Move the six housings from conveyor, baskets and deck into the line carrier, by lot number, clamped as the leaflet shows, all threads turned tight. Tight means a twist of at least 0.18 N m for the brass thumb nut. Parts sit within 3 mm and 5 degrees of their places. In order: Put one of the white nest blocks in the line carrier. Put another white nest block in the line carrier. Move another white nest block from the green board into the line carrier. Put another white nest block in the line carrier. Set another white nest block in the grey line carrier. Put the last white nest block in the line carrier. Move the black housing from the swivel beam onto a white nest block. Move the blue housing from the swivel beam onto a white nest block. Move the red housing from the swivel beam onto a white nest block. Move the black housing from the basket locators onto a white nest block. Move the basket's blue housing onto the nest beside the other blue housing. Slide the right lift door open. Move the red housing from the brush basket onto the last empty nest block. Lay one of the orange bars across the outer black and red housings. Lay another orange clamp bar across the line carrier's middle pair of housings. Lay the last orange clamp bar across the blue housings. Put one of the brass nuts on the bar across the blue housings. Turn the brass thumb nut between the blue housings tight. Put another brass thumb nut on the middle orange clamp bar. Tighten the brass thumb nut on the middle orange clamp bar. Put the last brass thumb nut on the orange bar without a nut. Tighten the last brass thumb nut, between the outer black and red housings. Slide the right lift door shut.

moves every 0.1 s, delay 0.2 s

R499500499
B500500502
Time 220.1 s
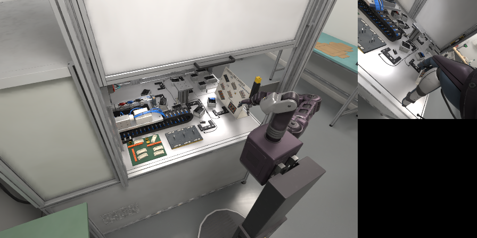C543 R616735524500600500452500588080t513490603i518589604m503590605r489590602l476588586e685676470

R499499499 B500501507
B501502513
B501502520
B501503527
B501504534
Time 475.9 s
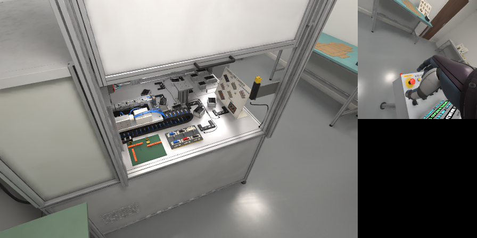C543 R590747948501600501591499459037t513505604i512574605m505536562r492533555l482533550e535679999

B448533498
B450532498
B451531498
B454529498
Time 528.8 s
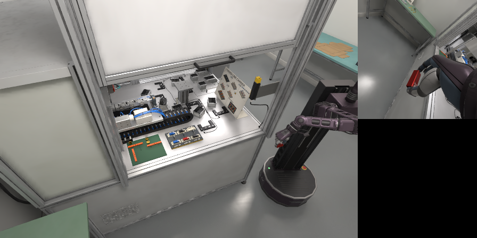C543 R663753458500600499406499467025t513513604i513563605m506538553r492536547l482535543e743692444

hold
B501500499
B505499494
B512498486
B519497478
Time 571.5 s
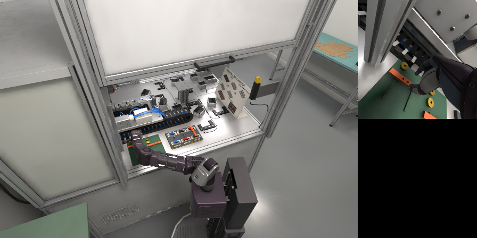C543 R416797502500600500464500593015t513520604i513559606m505537562r491534555l482533550e454734423

R501507499
R502515499
R502519500
R502516500
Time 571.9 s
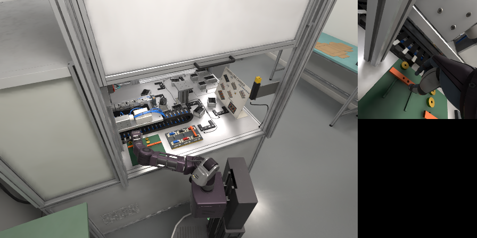C543 R417799502500600500464500593015t513520604i513559606m505537562r491534555l482533550e453735423

R501511499
R501507498
hold
hold
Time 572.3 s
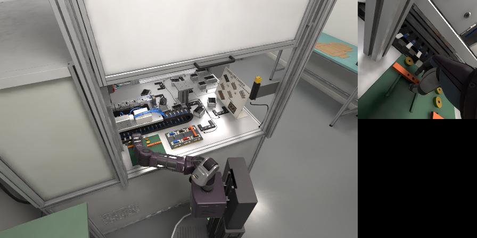C543 R417805502500600500464500593015t513520604i513559606m505537562r491534555l482533550e453738424

hold
Rt500505500i500494500
hold
Ri500494500
Rt499504500i500493500
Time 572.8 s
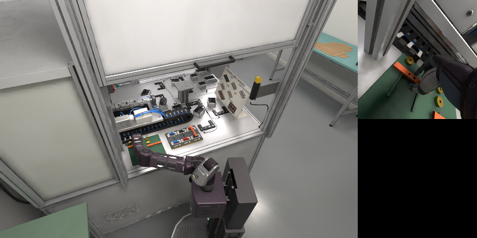C543 R417805502500600500464500593012t513522604i513556606m505537562r491534555l482533550e453739424

Rt499504500i500494500
Rt499504500i500493500
Rt500502499i500496498
Rt501508497i502490496m500500499r500500499l500500499
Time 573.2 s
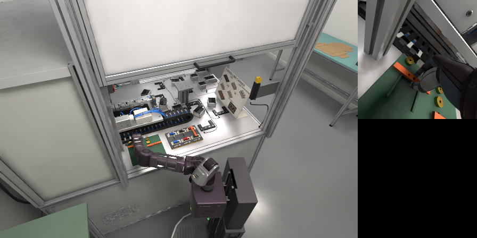C543 R417805502500600500464500593005t512526605i513550606m505537562r491534555l482533550e453739424

Rt502514495i503486494m500500497r500500497l500500498
Rt502516494i503486494l501500498
R501497499t502516495m500500497l501500498
R501489499t502515495i501486494m500500497r500500498l501501498
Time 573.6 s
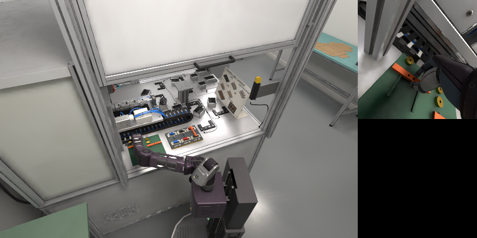C543 R417805502500600500464500593003t512526604i514548605m505537561r491534554l482533549e453739424

R503478500i501485494r500500498
R512470502500505500500m500500497r500500498l500500498e503480497
R523466505500511500500e503480495
R533468507500516500500m500500498r500500498l500500498
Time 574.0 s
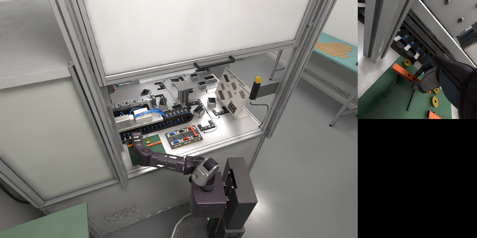C543 R417800503500600500465500594003t512527604i514548605m505537557r492534551l482534546e453736423

R539472508500518500500t503514495m500500498r500501498
R540474509500519500500
R541474509500519499500m500500498r500501498l500501498
R542476509500519499500e502493501
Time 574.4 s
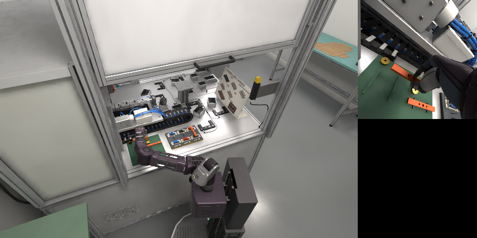C543 R432787506499600500489500599003t513527604i515548605m505537554r492534549l482534544e454729420

R542480509500520499500e502494504
R541488509500520500500
R541494509500519500500
R541498509500519499500t503514496m500501499r500501499
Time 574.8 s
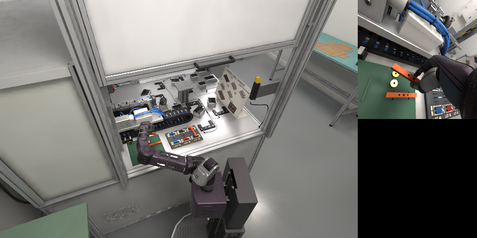C543 R447779510500600500513500599003t513527604i515548605m505537553r492535547l482535543e455726420

R541499509500519499500
R540500509500519500500e500507515
R541499509500519500500e501505516
R541499509500519499500e502505519
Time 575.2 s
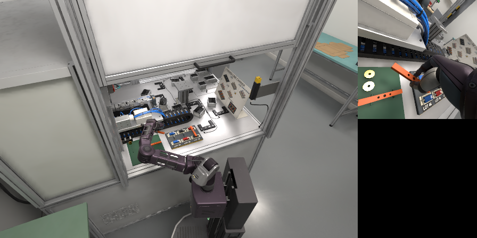C543 R465779514500600500542500591003t513527604i515548605m505538552r492536547l482535543e455729425

R540500509500519499500e503505521
R541502509500520500500e503508522
R540504509500519500500e504510524
R541507509500519500500e505512526
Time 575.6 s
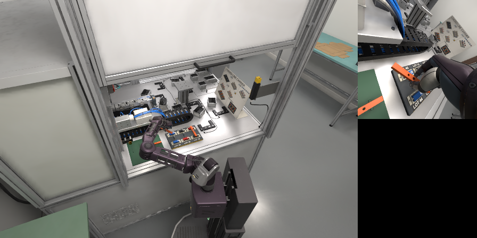C543 R479779518500600500562500578003t513527604i515548605m505538552r492536547l482535543e456730431

R541509509500519500500e506513526
R541510509500520500500e508512528
R540510508500519499500e510512529
R538512508500518499500
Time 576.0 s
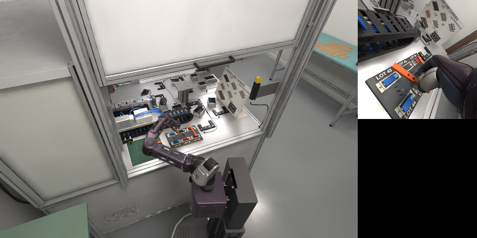C543 R498782522499600499583501556003t514527604i515548605m505538552r492536547l482535543e459736443

R534514507500516500500
R522516504501510500500t503515495i501486494
R509517501
R501513499500501500500
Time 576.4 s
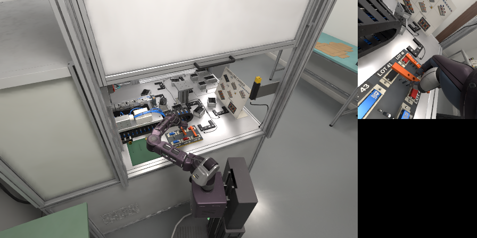C543 R510787525500600499593500538003t514527604i515548605m505538552r492536547l482535543e462740451

R500507499
hold
hold
hold
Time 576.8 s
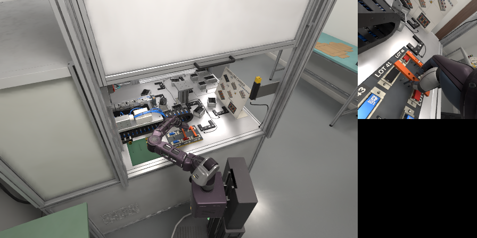C543 R511792525500600499593500536003t515527604i513548605m505538552r492536547l482535543e463743453

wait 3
R501500498500497500500
R502500497500493500500t500515495i502487495
R502500497500492500500
R502500498499493500500
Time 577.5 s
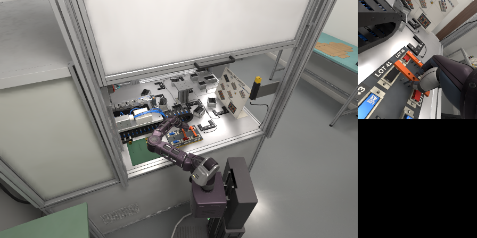C543 R511792525500600499592500539003t515527604i513548605m505538552r492536547l482535543e463743453

Re501492500
R501500499500498500500
R501499499
R501499499500499500500
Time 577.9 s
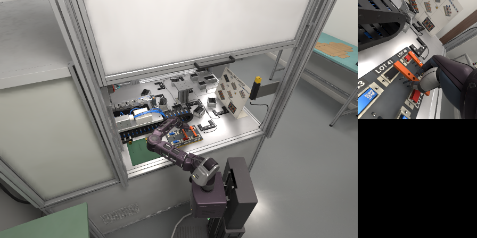C543 R512793525500600498589501546003t514527604i513548605m505538552r492536547l482535543e462741452

hold
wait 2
R500500499501501500500
R500500499501502500500t500515495i503486495
R500501499501503500500
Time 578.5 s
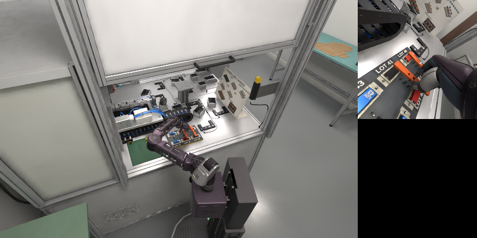C543 R512793525500600499589501546003t514527604i513548605m505538552r492536547l482535543e462740452

R501501499
R501502499
hold
R500501499
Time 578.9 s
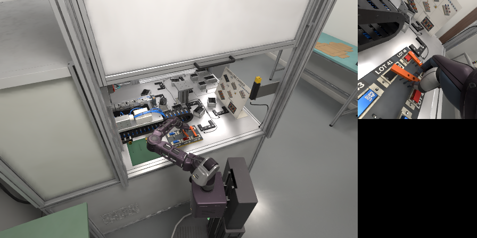C543 R512793525500600500590500544003t512527604i516549606m505538552r492536547l482535543e462741452

R500501499
R500502499
R501502499t504514495i500485494
R501502499
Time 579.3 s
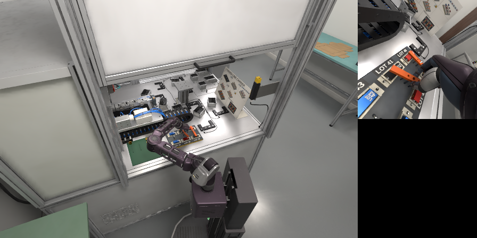C543 R512794525500600500590500544003t512528604i516548606m505538552r492536547l482535543e462741452

R501503499
R500504499
R500505499
R501504499
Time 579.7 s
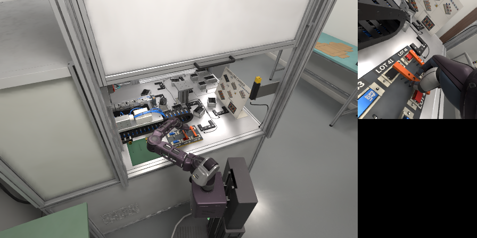C543 R512795525500600500590500544003t514527604i513548606m505538552r492536547l482535543e462742453

R501504499
R501504499
R501504499
R501503499
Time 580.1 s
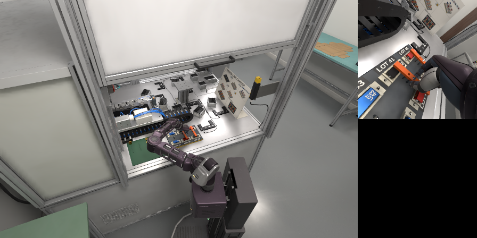C543 R512798525500600500590500544003t514527604i513548606m505538552r492536547l482535543e462743453

hold
hold
hold
Rt500507498i501493498
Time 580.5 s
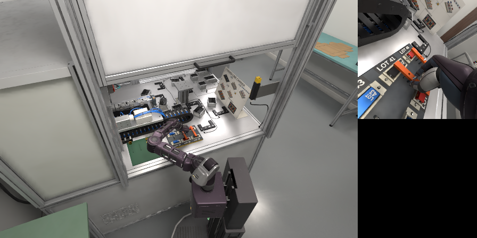C543 R512799525500600500590500544003t515527604i513548606m505538552r492536547l482535543e462744453

Rt499500500i500500501
Rt500498500i500502500
Rt500496500i499504500
Rt500493500i500510499m500500502r500500501l500500501
Rt499493500i499509499m500498504r500499505l500499504
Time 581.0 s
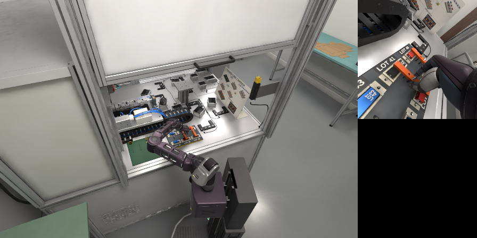C543 R512799525500600500590500544007t514524604i513550606m505538552r492536547l482535543e462744453

Rt499497500i500506499m500499506
Rt499500500m500499503r500499503
R500493499t499502500m500498504r500498503l501498503
R500483499i500499500m500499503r500499503l501499503
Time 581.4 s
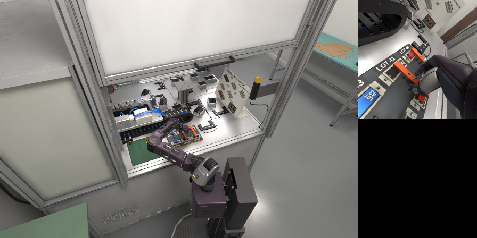C543 R512799525500600500590500544016t513519604i513559605m505537557r492534551l482534546e462744453

R498472498500498500500m500499503
R494463497500495500500
R487464494500490501500m500501502r500500501l500500501
R480474492501485501500r500500501e495475481
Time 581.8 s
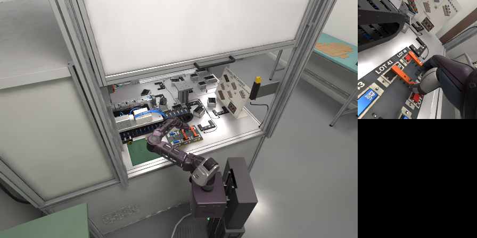C543 R511789524500600500588500547013t513521604i513558605m505535560r492533554l482533549e462739451

R475483491501482501500e495476479
R473487490501481501500m500501501
R474489490500481501500
R474490490500480501500
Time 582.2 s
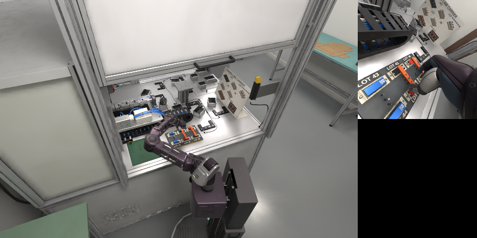C543 R501780521499600500575501566014t513521604i513558605m505536562r492533555l482532550e460729442

R474492490500480501500
R474495490501480501500
R474498490501481501500e504479485
R474499490501481501500
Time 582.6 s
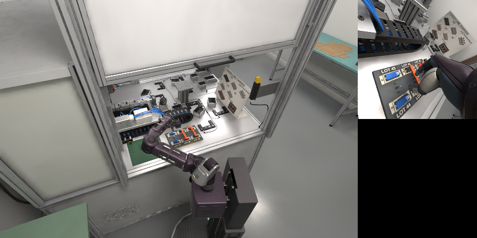C543 R492778518497600500557502582014t513521604i513558605m505537562r492533555l482532550e459723436

R474499491500481501500
R474499491500481501500
R474500490500480502500
R474501490501480502500
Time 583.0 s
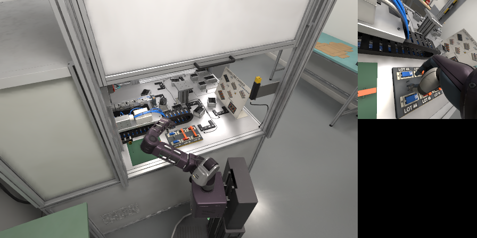C543 R480777514496600500530501595014t513521604i513558605m505537562r492533555l482532550e461714429

R474506490501481502500
R474514490500481501500e511485506
R475521491500481501500e509490511
R474526491500480501500
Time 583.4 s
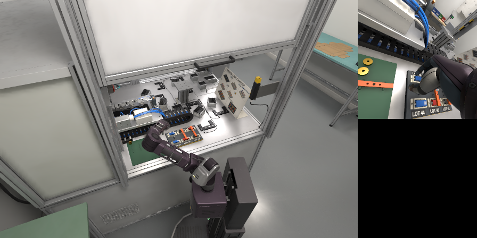C543 R469780511495600499503501600014t513521604i513558605m505537562r492533555l482532550e465707428

R475527491501481501500
R475527491501481501500
R479523492501484501500
R485516494500488501500
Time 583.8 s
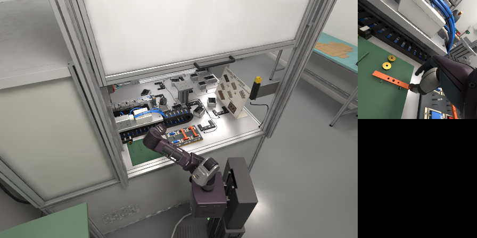C543 R460790508494600498480501598014t513521604i513558605m505537562r492533555l482532550e465708431

R491509496500493501500
R496505497500496501500
R499502498
hold
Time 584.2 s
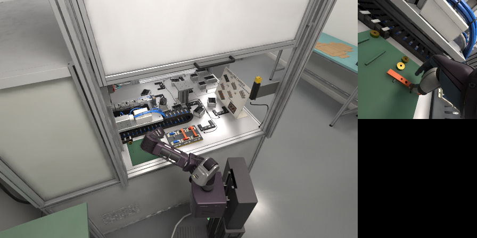C543 R453796506493600498465500594014t513521604i513558605m505537562r492533555l482532550e461716431

R500500499
hold
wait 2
R501507498500499500500
R500516498
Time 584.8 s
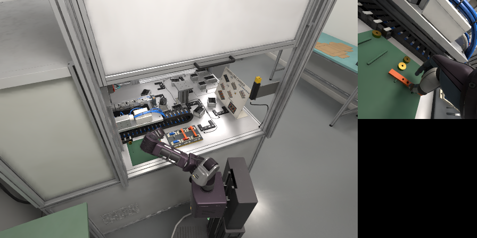C543 R453797506493600497464500593014t513521604i513558605m505537562r492533555l482532550e460716431

R500519499
R500516499
R500511499
R500507499
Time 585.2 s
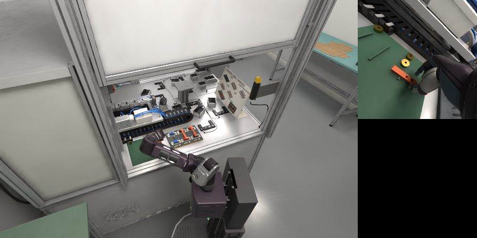C543 R453803506494600497464500593014t513521604i513558605m505537562r492533555l482532550e459721431

R501504499
hold
hold
hold
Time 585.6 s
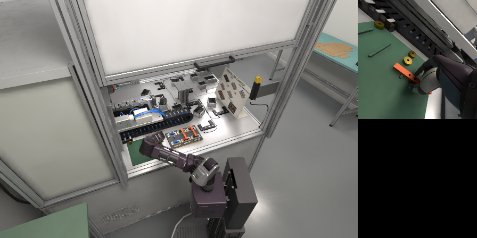C543 R453806505493600497464500593014t513521604i513558605m505537562r492533555l482532550e457725431

Rt500504500i500496500
hold
Rt500504500i500496500
Rt500504500i500496500
Rt500504500i500496500
Ri500496500
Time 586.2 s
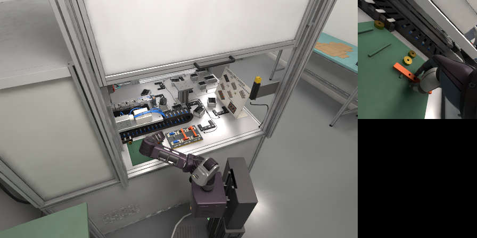C543 R453806506493600497464500593008t513525604i513554605m505537562r492533555l482532550e457725431

Rt499504500i500496500
Rt500502499i500498499
Rt500507497i501493497m500500499r500500499l500501499
Rt501513495i502487495m500500497r500500497l501500498
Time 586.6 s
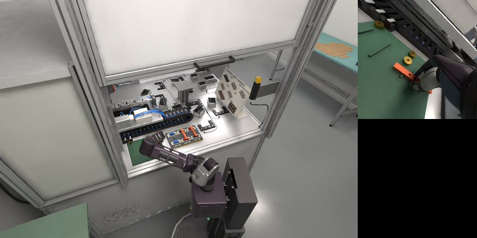C543 R453806506493600497464500593004t513527605i513551606m505537562r492533555l482532550e457725431

R501493499t501514495i502487495
R501483499t502513496m500500497l501500498e506483501
R503477500500503500500m500500497r500500498l500500498e509476500
R508476501500509500500r500500498e510476499
